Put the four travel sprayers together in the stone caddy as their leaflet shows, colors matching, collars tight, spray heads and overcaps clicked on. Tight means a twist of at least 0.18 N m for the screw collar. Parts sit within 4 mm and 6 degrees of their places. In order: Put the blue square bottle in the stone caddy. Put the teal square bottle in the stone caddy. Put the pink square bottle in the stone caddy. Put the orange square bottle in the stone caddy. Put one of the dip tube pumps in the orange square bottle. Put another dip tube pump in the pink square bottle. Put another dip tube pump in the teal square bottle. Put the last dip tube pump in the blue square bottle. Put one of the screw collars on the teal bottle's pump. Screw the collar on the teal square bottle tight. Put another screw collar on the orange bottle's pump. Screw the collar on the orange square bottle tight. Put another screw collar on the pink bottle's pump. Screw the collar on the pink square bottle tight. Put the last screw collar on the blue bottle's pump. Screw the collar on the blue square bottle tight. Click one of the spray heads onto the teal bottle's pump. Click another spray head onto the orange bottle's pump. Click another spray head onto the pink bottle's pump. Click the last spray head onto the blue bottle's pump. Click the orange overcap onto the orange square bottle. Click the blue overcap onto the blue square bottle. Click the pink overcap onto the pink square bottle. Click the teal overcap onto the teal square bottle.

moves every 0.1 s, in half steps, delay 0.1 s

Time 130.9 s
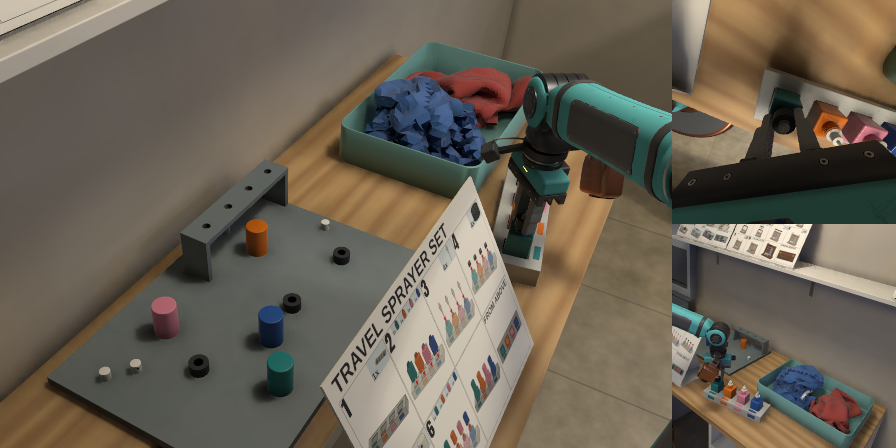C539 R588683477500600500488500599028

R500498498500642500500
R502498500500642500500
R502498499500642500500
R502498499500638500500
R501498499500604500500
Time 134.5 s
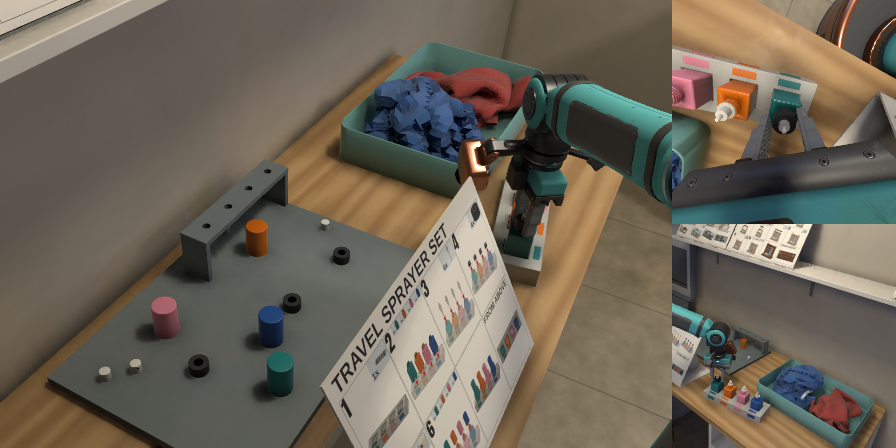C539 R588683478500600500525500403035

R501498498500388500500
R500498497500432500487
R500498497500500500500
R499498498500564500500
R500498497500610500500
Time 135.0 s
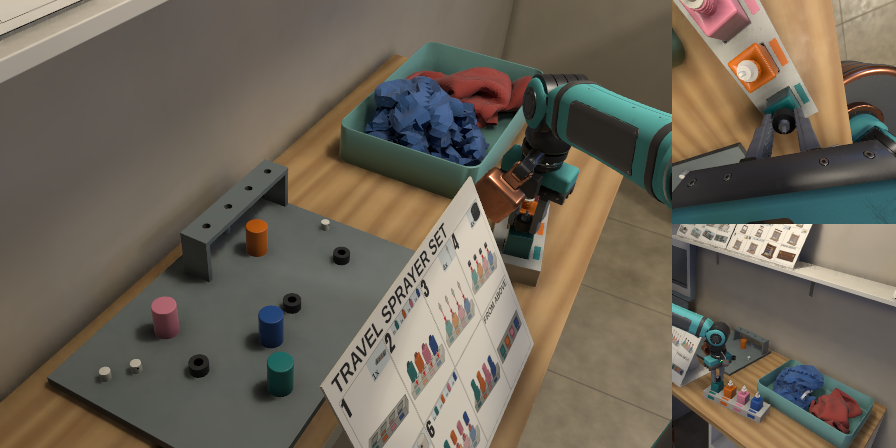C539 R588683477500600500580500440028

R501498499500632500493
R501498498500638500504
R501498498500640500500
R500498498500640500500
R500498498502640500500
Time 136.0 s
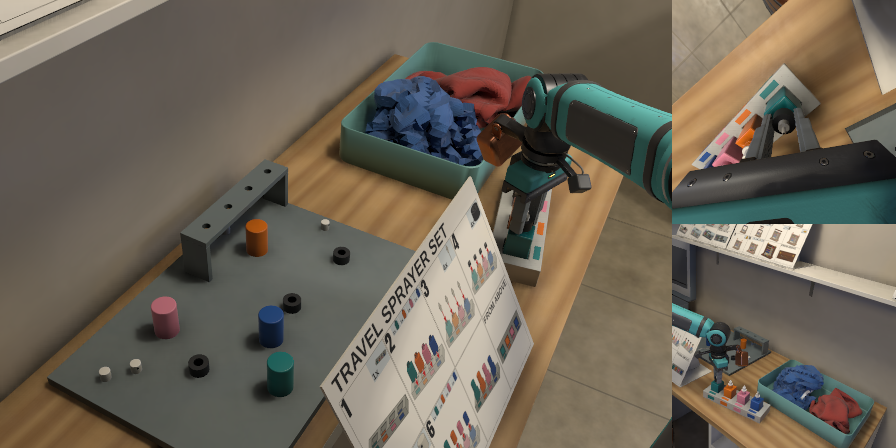C539 R588684477500600499417500444028

R501498498500640500500
R500500498500640498500
R500500498502640498500
R500498498502640498500
R502498499501640497500
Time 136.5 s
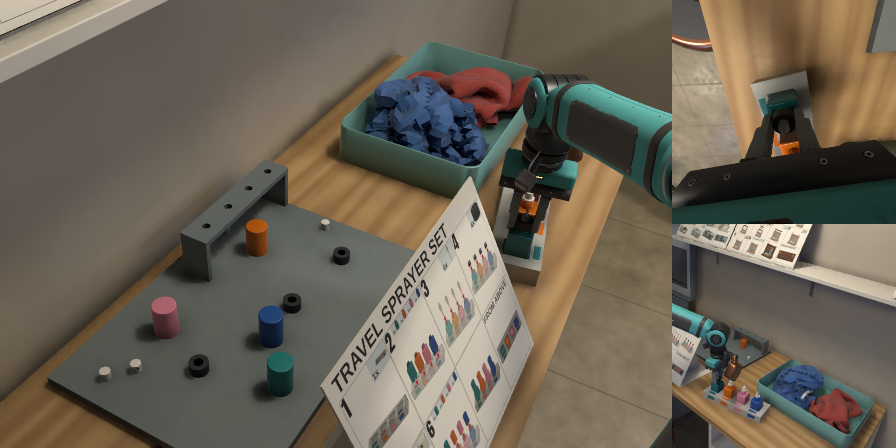C539 R588684477499600500409500541028

R502498499500640500500
R501498499500640500500
R501498498500640500500
R501498498500640500500
R500498498500640500500
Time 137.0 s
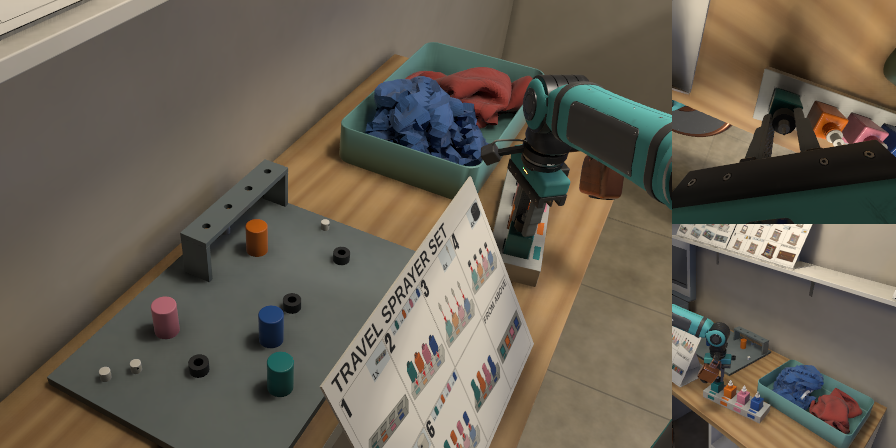C539 R588684477500600500486500599028

R500498498500640500500
R499498498498640501500
R501498497498640501500
R502498499500626500500
R501498498500586500500
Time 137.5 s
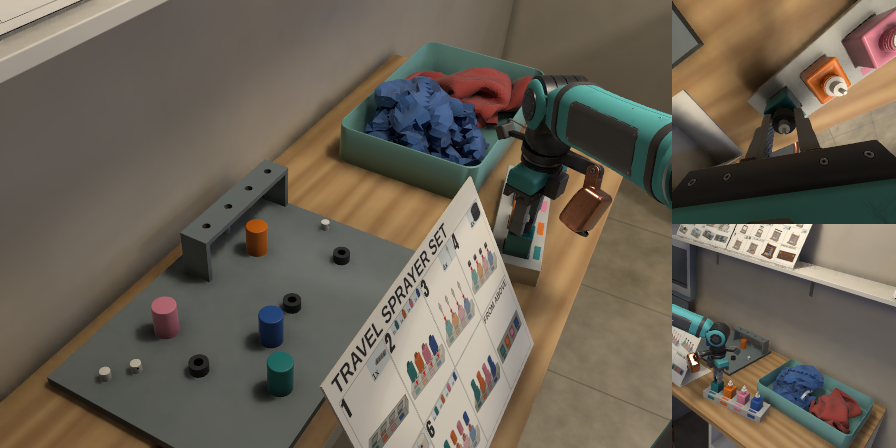C539 R588684478500600500577500564028

R501498498500544500500
hold
hold
hold
R501498498500454500510
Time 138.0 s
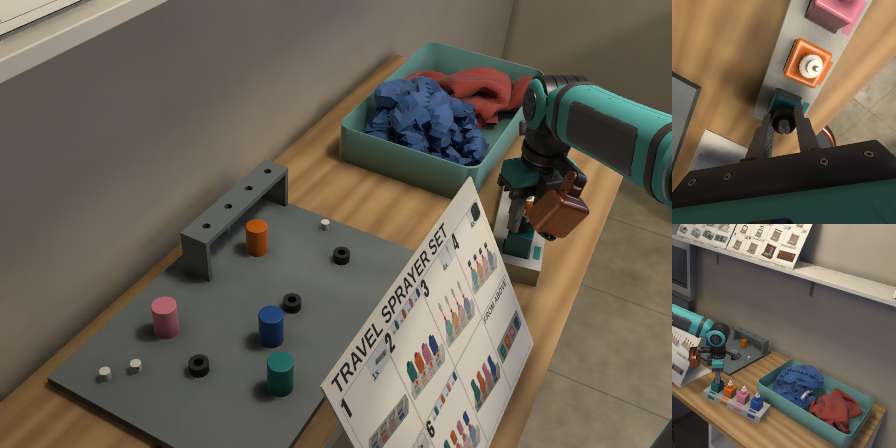C539 R588684478500600500595500531028

R501498498500408500507
R501498498500370500500
R501498498501358498500
R500498497501356498500
R500496497502364499500
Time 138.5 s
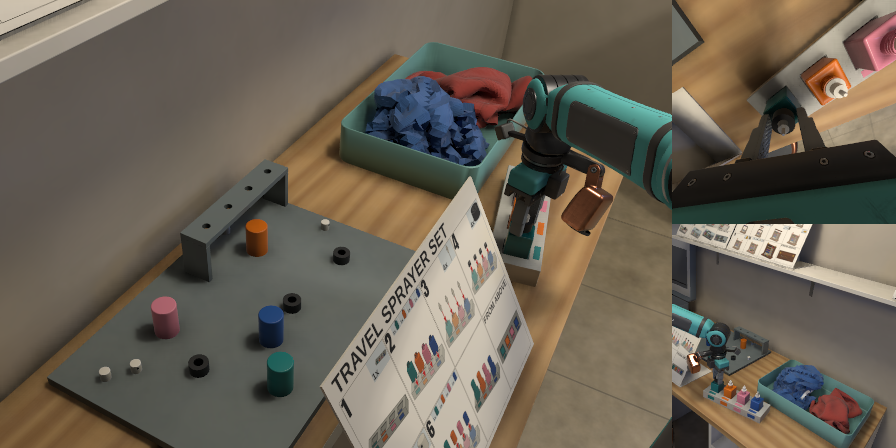C539 R588684478500600500560501580035

R501496497500402500500
R501496498500452500487
R500498498500518500500
R500498498500568500500
R500498496500600500500
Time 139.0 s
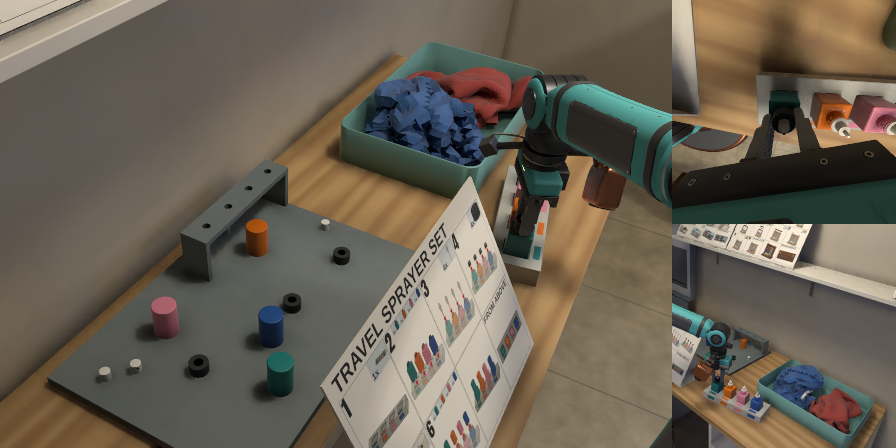C539 R588684478500600500505500600028

R500498498500612500500
R501498497500616500492
R501498497500612500500
R500498497500596500504
R501498499500576500500
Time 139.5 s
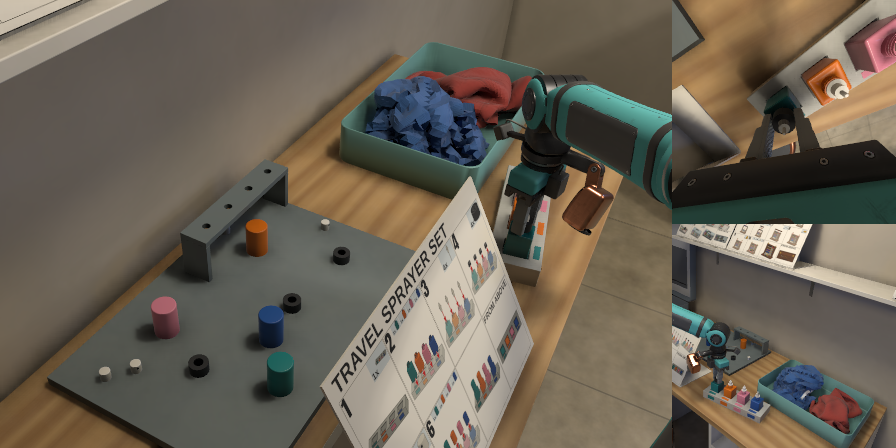C539 R588684477500600500572500569028

R501498498500556500500
R501498498500538500500
R501498498500526500500
R501498498500518500500
hold
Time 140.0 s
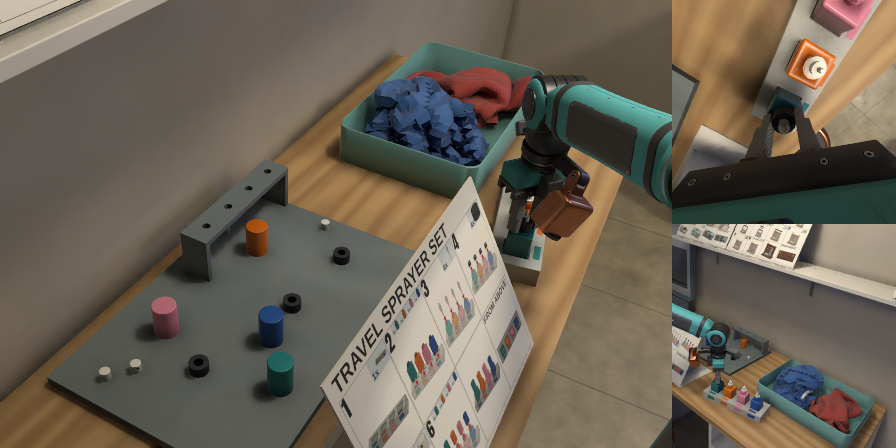C539 R588684477500600500593500536028

R501498498502506501500
hold
hold
hold
R501498498500460500510
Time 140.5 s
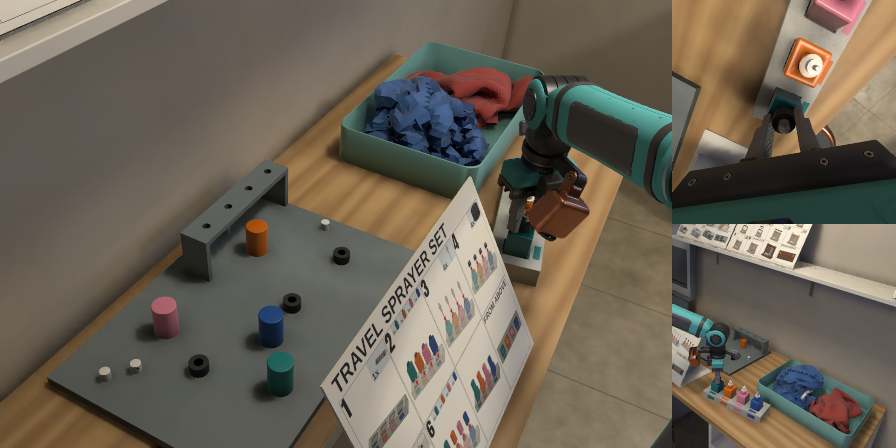C539 R588684477500600500595500531028

R501498498500418500507
R501498498500384500500
R501498498501374498500
R501496498501370498500
R500496497502370499500
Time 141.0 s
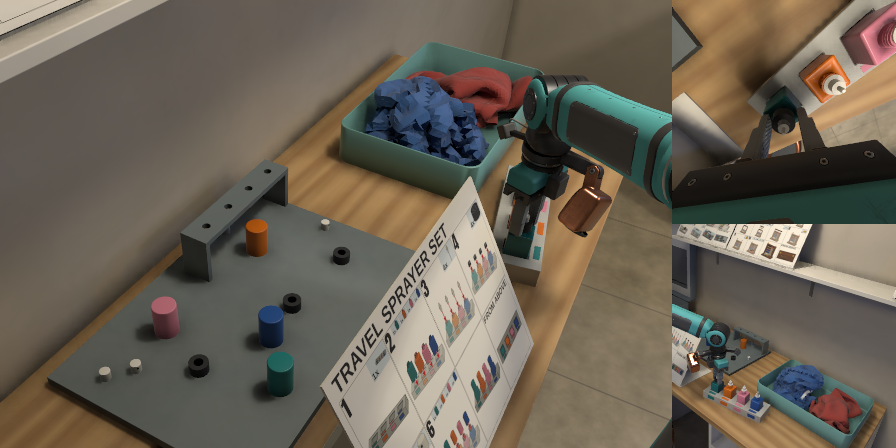C539 R588684478500600500565500576035

R499496498500370500500
R499498498500378500500
R500498498500412500500
R500498498500460500487
R501498496502530500500
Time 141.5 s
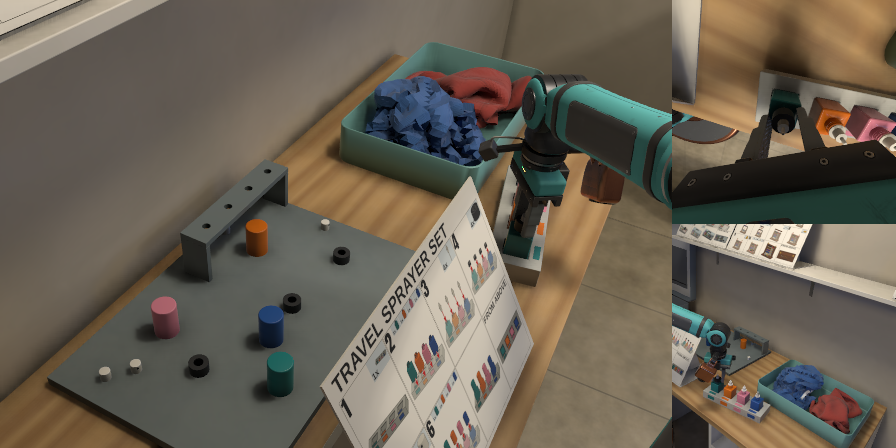C539 R588684478500600500483500599035

R500498498502588500500
R500498498500624500500
R500498498500640500492
R502498498500644500500
R501498497500640500500
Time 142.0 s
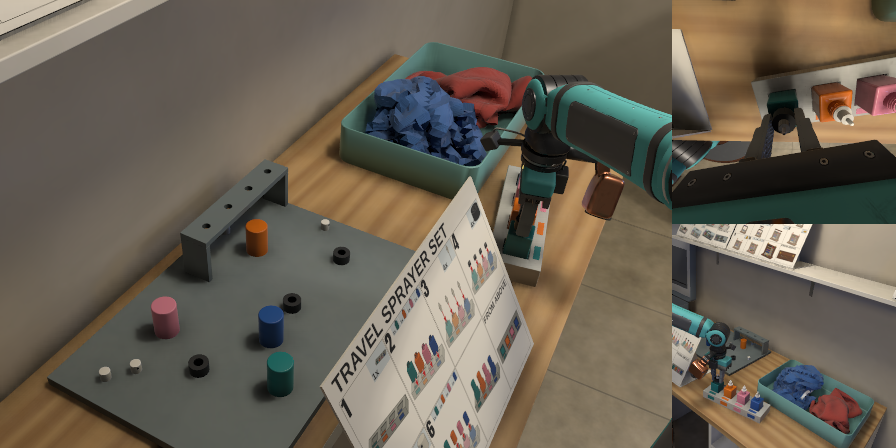C539 R588684477500600500534500594029

R502498499500616500500
R501498499500586500500
R500498500500558500500
R501498498500538500500
R501498498500526500500
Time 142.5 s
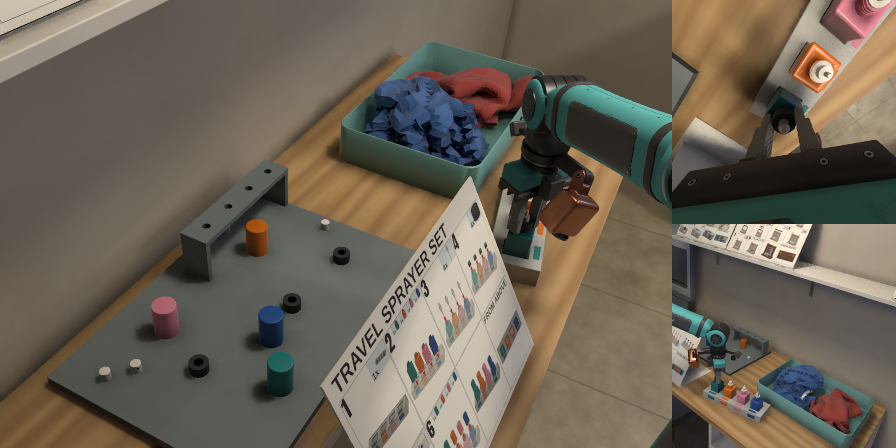C539 R588684477500600500590500544029

R501498498500518500500
R501498498500512500500
hold
R501498498502504501504
hold
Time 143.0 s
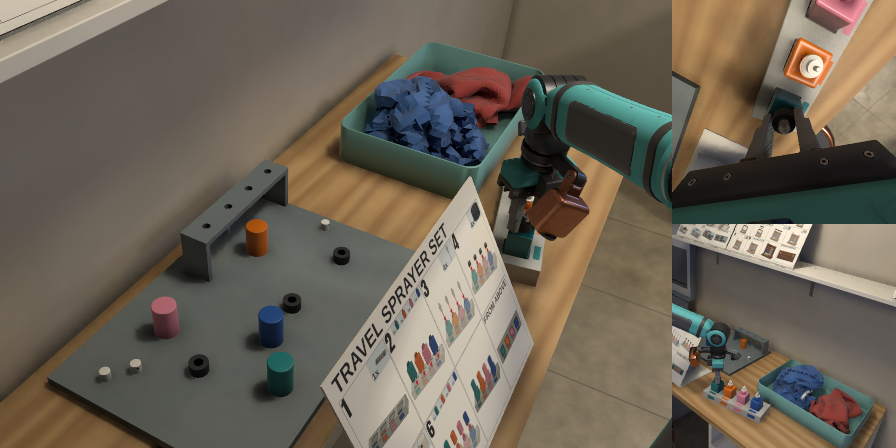C539 R588684478500600500595500531028

hold
R501498498500500500500
hold
hold
R501498498500458500510
R501498498500416500507
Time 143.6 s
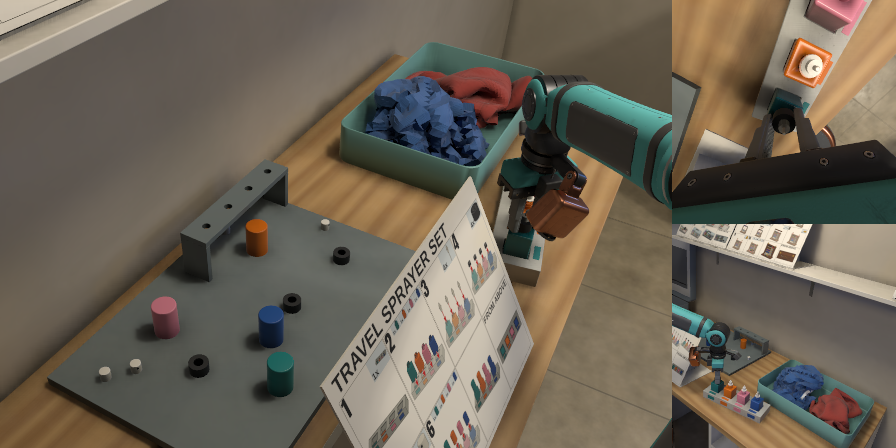C539 R588684478500600500595500532028

R501498498500384500500
R501496498500374500500
R500496497500372500500
R500498497502372499500
R501498497502370499500
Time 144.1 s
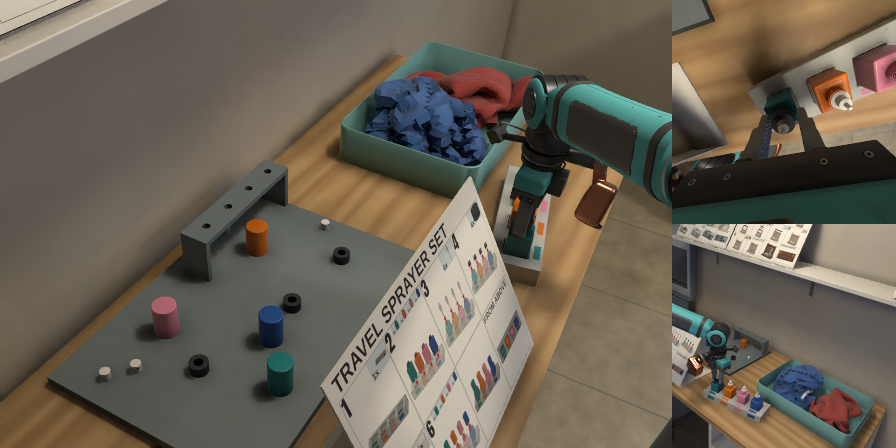C539 R588684478500600499541501591035

R501498497502378499500
R500498498500412500500
R500498498500460500487
R500498498500530500500
R500498498500586500500
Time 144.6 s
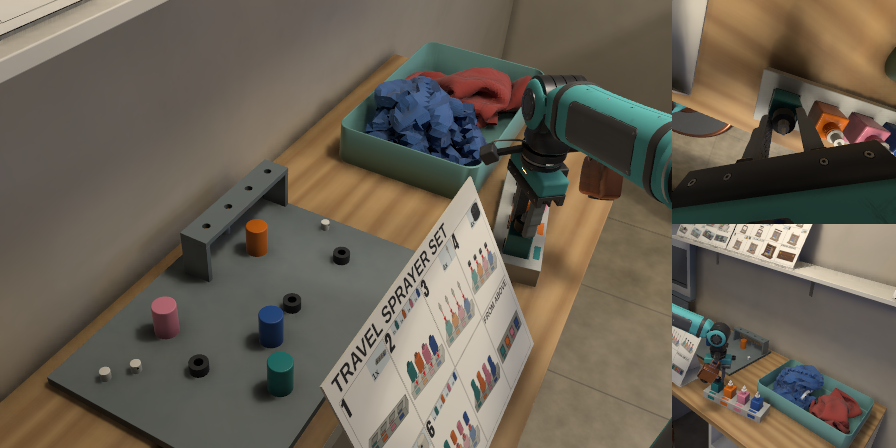C539 R588684478500600500479500598027

R500498498502624500500
R500498498500640500500
R500498498500644500500
R501498497500640500492
R502498499500616500500
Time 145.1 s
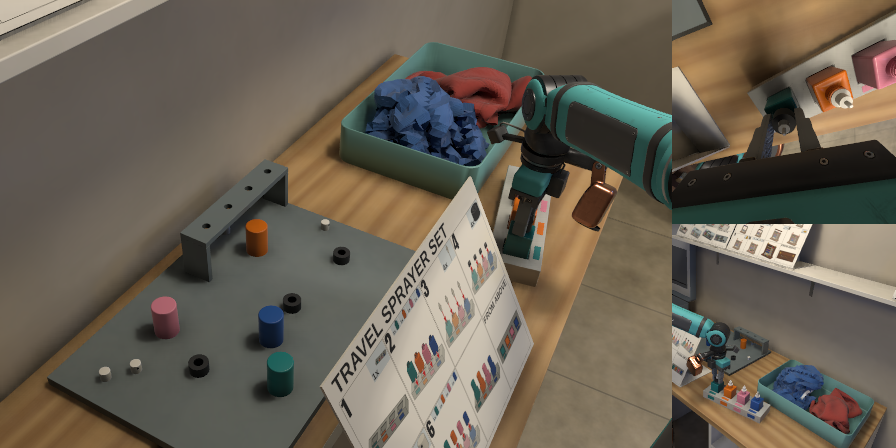C539 R588684478500600500561500579029

R501498499500586500500
R501496498500556500500
R501496498500538500500
R501496498500526500500
R501498498500520500500
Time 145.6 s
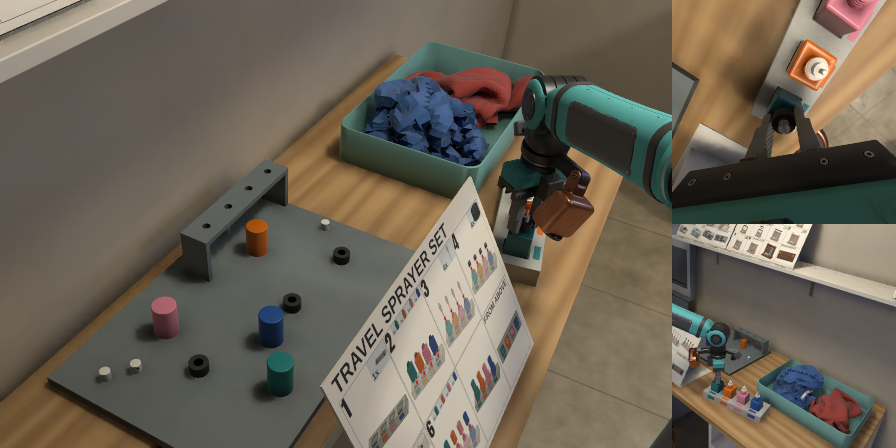C539 R588684477500600500593500538028

hold
hold
hold
R501498498502502501504
hold
hold
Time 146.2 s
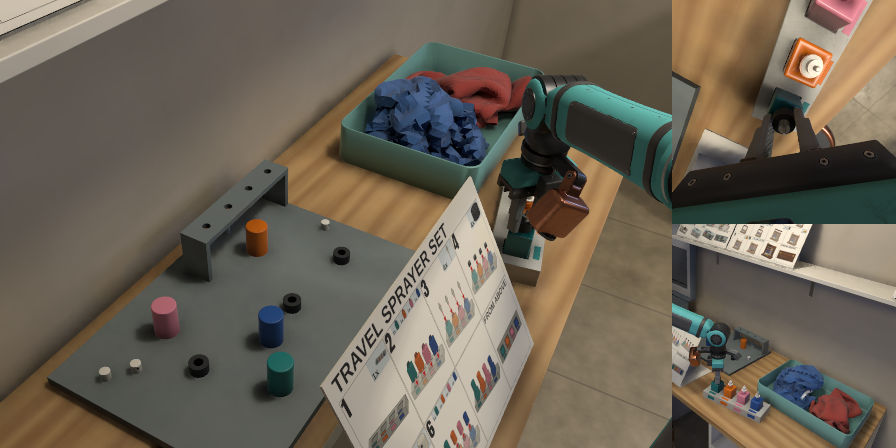C539 R588684478500600500595500531028

hold
hold
R501496498500458500510
R501496498500416500507
R501496498500384500500
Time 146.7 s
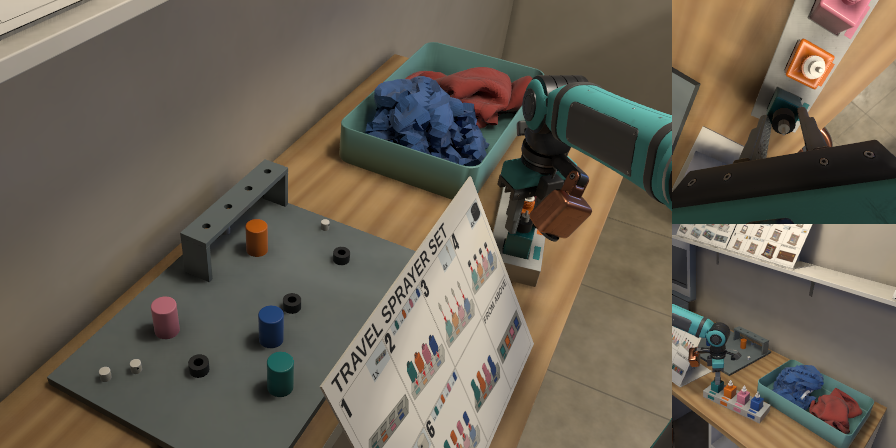C539 R588684478500600500591500541038

R501498498500374500500
R500498497501372498500
R500498497502370499500
R501498497502370499500
R501498497500378500500
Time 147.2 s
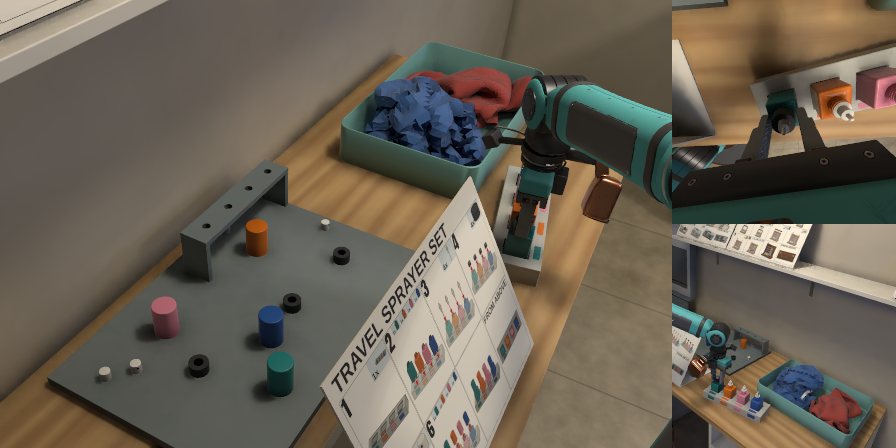C539 R588684478500600500523500597035

R500498498500414500500
R500498498500460500487
R500498498500530500500
R500498498500586500500
R500498498500624500500
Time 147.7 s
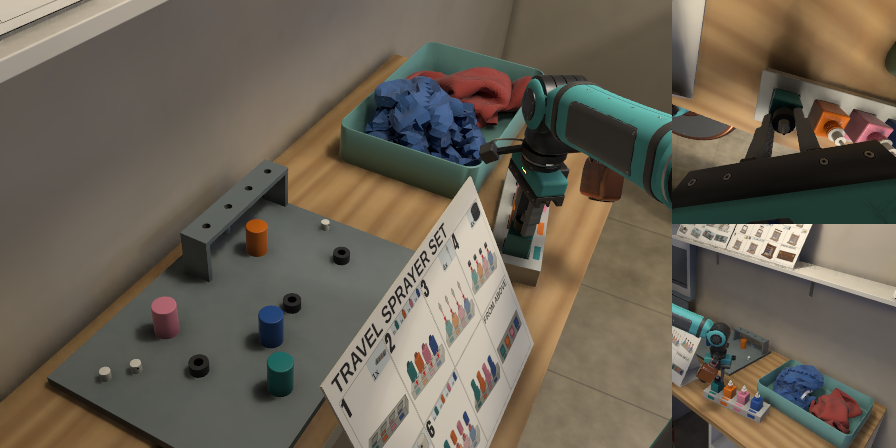C539 R588684478500600500488500599028

R500498498500640500492
R500498498500644500500
R501498497500640500500
R501498497500616500500
R501498499500586500500
